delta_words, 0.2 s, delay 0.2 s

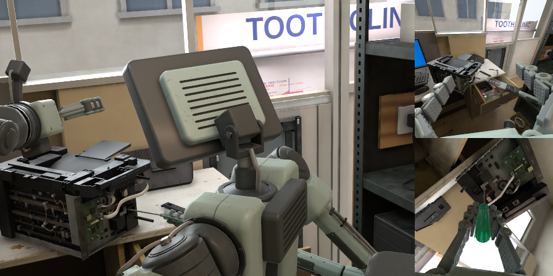R -129 573 1315, -85 -7 53, -29 -77 -57, 20. L -254 183 880, 15 13 98, 96 -26 -11, 116. Camera 1399, -2 26 97, 100 6 0

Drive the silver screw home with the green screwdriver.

R left 4 away 2 tipnear 2 tipleft 1 close 20 L right 0
